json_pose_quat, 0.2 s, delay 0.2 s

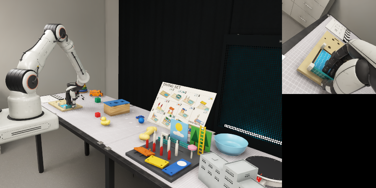R 514 416 37, -2 6 -100, -3 100 6, 15, tips 21 48 176, 33 84 178, 9 84 177, -14 58 88, -31 56 79. Base. Camera -280 -1204 587, 67 70 -25, 73 -68 3
{"arm": {"position": [0.514, 0.416, 0.037], "rotation": [0.009, 0.017, -0.999, -0.032], "gripper": 0.015, "thumb": [0.021, 0.048, 0.176], "index": [0.033, 0.084, 0.178], "middle": [0.009, 0.084, 0.177], "ring": [-0.014, 0.058, 0.088], "little": [-0.031, 0.056, 0.079]}, "base": [0.000, 0.000, 0.000]}

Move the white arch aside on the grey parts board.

{"arm": {"position": [0.514, 0.415, 0.052], "thumb": [0.021, 0.048, 0.177], "middle": [0.009, 0.085, 0.177], "ring": [-0.014, 0.058, 0.092], "little": [-0.030, 0.056, 0.083]}}
